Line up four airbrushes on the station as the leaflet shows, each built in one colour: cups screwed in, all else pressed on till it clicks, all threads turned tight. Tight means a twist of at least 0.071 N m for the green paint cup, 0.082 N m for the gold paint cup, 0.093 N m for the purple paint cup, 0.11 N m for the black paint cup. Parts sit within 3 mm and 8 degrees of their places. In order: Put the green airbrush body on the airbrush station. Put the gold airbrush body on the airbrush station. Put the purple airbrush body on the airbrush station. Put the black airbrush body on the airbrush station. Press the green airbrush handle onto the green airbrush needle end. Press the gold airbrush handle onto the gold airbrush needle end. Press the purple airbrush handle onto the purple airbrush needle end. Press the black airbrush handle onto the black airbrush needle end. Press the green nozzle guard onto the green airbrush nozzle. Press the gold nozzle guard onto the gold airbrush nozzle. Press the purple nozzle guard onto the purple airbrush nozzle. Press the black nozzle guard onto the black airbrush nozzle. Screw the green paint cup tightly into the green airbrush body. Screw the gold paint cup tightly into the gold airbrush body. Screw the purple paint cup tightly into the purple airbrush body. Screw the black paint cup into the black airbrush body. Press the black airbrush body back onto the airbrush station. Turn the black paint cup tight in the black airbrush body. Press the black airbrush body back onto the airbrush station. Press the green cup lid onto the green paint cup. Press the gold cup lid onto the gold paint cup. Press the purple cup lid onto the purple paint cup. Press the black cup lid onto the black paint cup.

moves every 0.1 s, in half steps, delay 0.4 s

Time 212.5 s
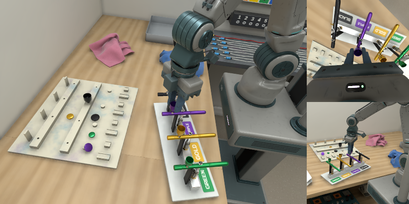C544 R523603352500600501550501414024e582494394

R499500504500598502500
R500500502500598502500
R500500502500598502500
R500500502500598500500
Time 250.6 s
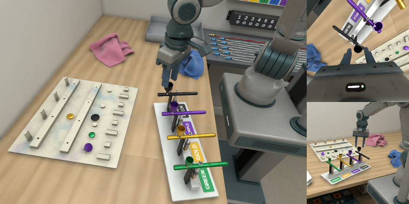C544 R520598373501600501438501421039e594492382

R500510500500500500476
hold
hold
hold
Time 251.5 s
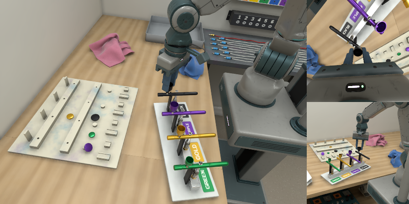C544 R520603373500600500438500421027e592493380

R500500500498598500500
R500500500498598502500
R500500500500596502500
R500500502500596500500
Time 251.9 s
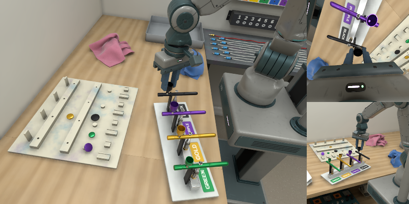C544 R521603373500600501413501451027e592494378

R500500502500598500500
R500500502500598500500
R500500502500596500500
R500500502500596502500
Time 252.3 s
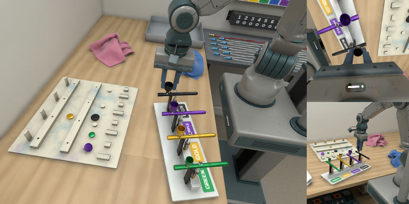C544 R521603373500600500402500519027e593494375

R500498502500596502500
R500498502500598502500
R500498502500598500500
R498498502500596500500
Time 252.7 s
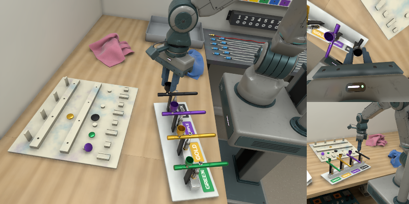C544 R521603373501600500437500578027e594495371

R500498502500596502500
R500498502500596502500
R498498502500598502500
R500498502500598502500
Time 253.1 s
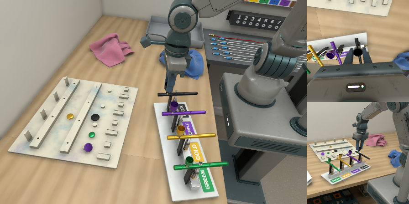C544 R521603373500600500502500600027e595497365

R500498502500596502500
R500498502498596502500
R500498502498596500500
R500498500500596500500
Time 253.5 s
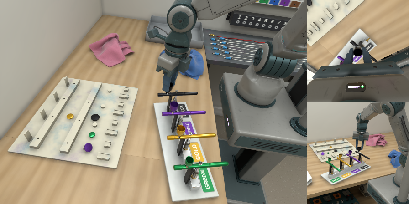C544 R521603373500600500565499576027e596501356

R500498500500596500500
R500498500500576500510
R500498500500540500509
hold
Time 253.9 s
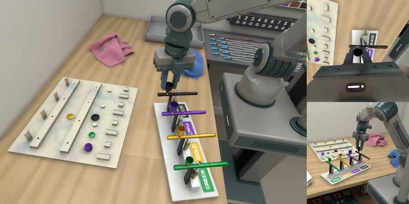C544 R521603373500600500597500525027e596508345

hold
hold
hold
R500500502500478500500
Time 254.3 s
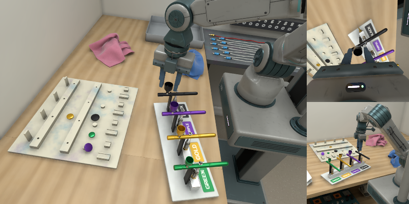C544 R521602373501600500594499465036e595514337

R500500502500442500500
R500500502500416500500
R502500500500404500500
R500500500500402500500
R500500500500404500500
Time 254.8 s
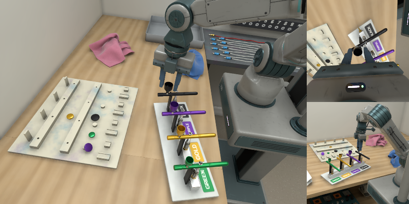C544 R521603373501600500595499470036e595514338

R500500500500404500500
R502500500500404500500
R502500500500404500500
R500500502500404500500
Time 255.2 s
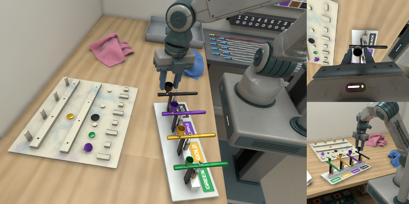C544 R521603373501600500594500534036e596505350

R500500500500404500500
R500498500500404502500
R502500500500404500500
R500500502502404500500
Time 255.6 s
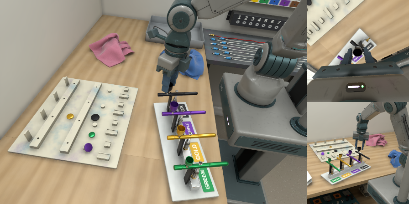C544 R521603373501600500558500581036e595498362

R500500502502404500500
R500500500500404500500
R502500500500404500500
R500500500500404500500
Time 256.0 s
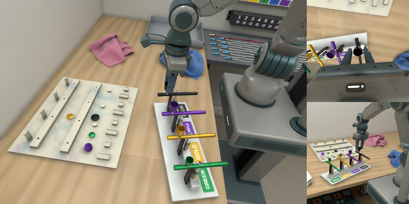C544 R521603373500600500484501599036e594495372

R500500500500404500500
R500500502500404500500
R500500500500402500500
R502500500502402500500
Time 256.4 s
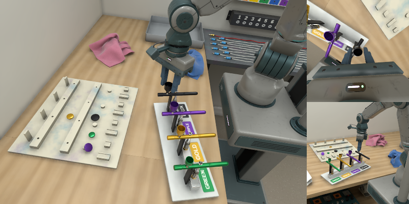C544 R521603374501600500424500565036e593494378

R500500500502404500500
R500500502500404500500
R500500502500404500500
R502500502500414500500
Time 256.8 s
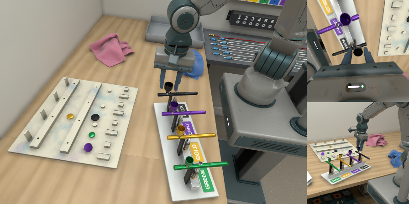C544 R521603374501600500400501502036e592493382

R502500500500448500500
R500500500500482500480
R500500500
hold
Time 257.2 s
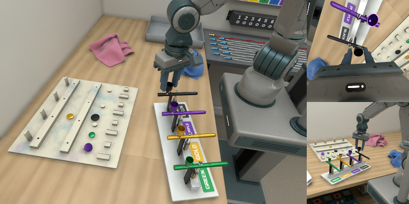C544 R521603374500600501417501444036e591493384

hold
R502500500500512498500
R502500500500548498500
R502500500500580500500
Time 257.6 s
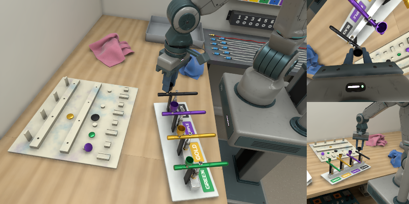C544 R521603374500600501439501421027e591493385

R502500500498594500500
R500500500498596500500
R500500500498598500500
R500500500500598500500
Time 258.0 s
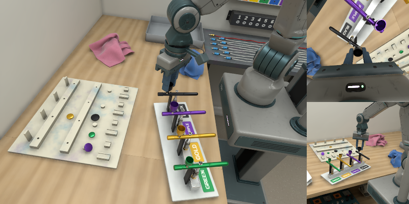C544 R521603374500600501428501430027e591493385

R500500500500596500500
R500500500500596500500
R500500500500598500500
R500500500498598500500
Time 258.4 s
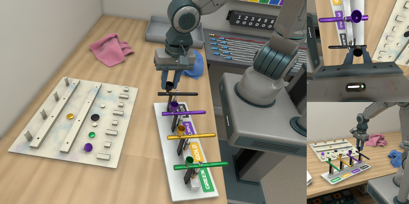C544 R521603374500600500400500491027e592493384

R500500500498596500500
R500500500500596500500
R500500500500598500500
R500500500500598500500
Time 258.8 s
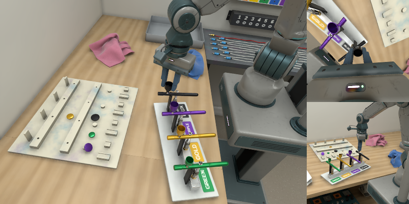C544 R521603374500600501418499557027e592493382

R500500500500596500500
R500500500500596500500
R502500500498596502500
R502500500498598502500
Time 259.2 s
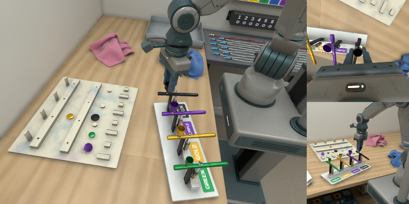C544 R521603374500600501474499597027e592493380

R502500500498598500500
R500500500500596498500
R500500500500596498500
R502500500500596500500
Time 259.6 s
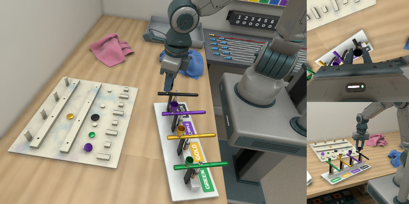C544 R521603374500600501542499591027e593494378

R502498500498598500500
R502498500498598500500
R502500500500592500510
R502500500500560500509
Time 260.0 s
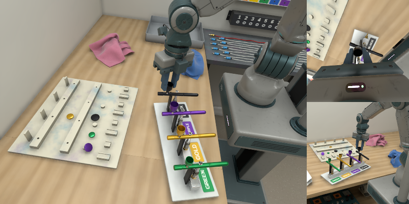C544 R521603374500600501586499551027e593495374

R502500500500526500500
hold
hold
hold
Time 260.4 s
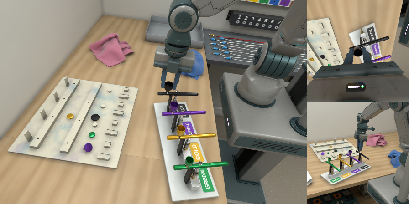C544 R521603374500600500597500476027e595496368

R498500500500482500500
R498500500500446500500
R500500500500416500500
R500500500500404500500
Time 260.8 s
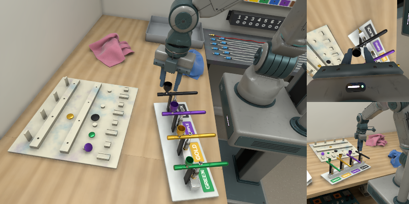C544 R521603374500600501594500465036e595496367

R500500500502402500500
R500500500502402500500
R500500500500404500500
R500500502500404498500
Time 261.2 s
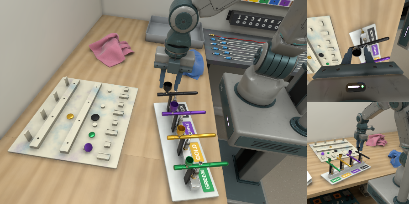C544 R521603374500600500600500497036e594495371

R500500500500404498500
R500498500500404500500
R500498500500404500500
R500500500502402500500
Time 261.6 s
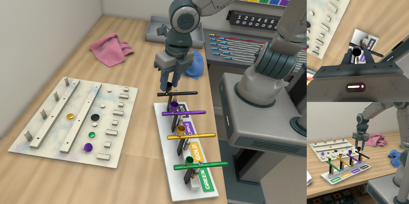C544 R521603374499600500578500562036e593494377

R500500500502402500500
R500500500500404500500
R500500502500404500500
R500500500500404500500
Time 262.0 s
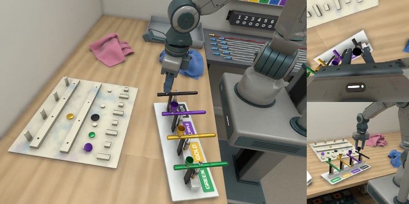C544 R521603374500600500520500598036e592493381

R500500500502404500500
R500500500502402500500
R498500500500402500500
R500498500500404498500
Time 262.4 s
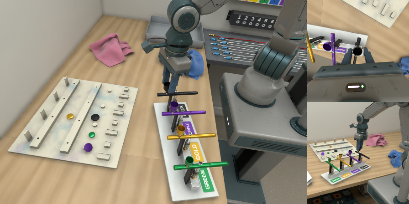C544 R521603374500600500460500592036e591493384

R500498502500404500500
R500500500500402500500
R500500500500402500500
R500500500502404500500
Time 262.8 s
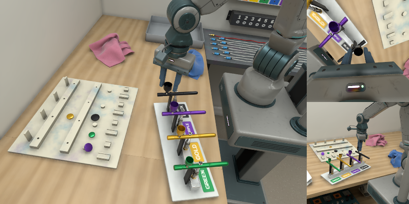C544 R520603374500600500407500537036e591493386

R500500500502404500500
R500500502500412500500
R498500500500446500500
R500498500500480500480
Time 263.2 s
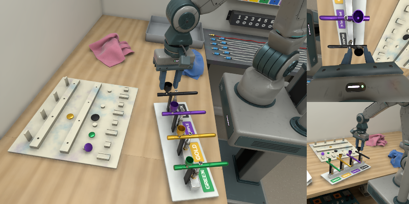C544 R520603374500600500405500469036e590492388

hold
hold
hold
R500500500500508500500
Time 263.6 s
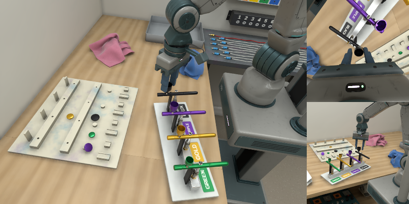C544 R520603374500600501437501422036e590492389

R500500500500542500500
R500500500500578500500
R500500500498594500500
R500500500498596500500
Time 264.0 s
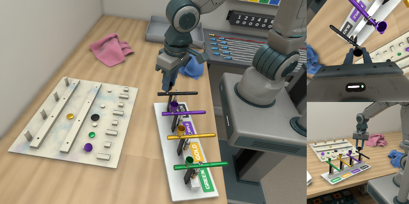C544 R520603374500600501438501421027e590492389

R500500500500596500500
R500500500500598500500
R500500500500598500500
R498500500498598500500
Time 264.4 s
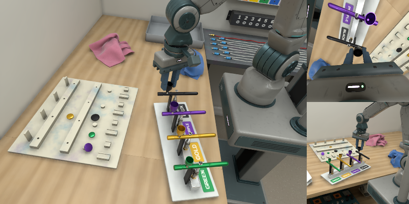C544 R520603374501600501410501456027e590492388

R498502500500596500500
R498502500500596502500
R500500500500596502500
R500500500498598502500
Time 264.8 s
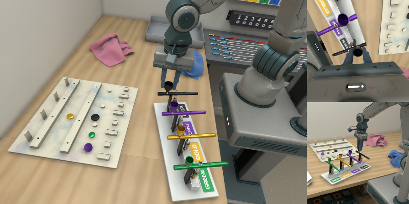C544 R521602374501600501401501515027e590493387

R500500500500598500500
R500500500500598500500
R500500500500596500500
R500500500498596500500
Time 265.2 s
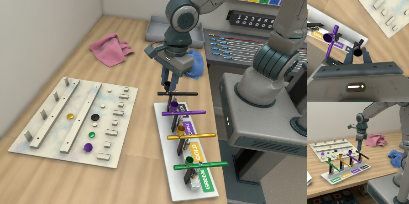C544 R520603374501600500441500580027e590493386

R500500500498596500500
R500500498500598502500
R500500500500598502500
R500500500500596500500
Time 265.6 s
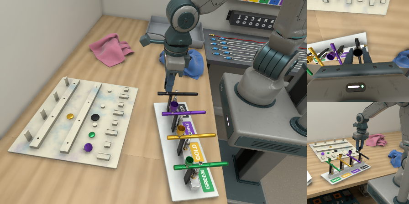C544 R520603374500600500506500600027e591493385

R498500500498596500500
R498500500500598502500
R500500500500598502500
R498500498500594502500
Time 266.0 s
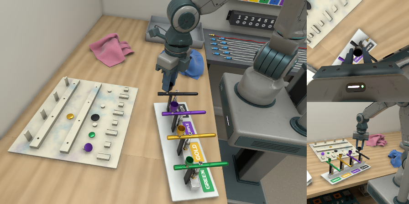C544 R520603374500600500569500573027e591493384

R500500500498578500500
R500500502498556500500
R500500502500536500500
R500500500500520500500
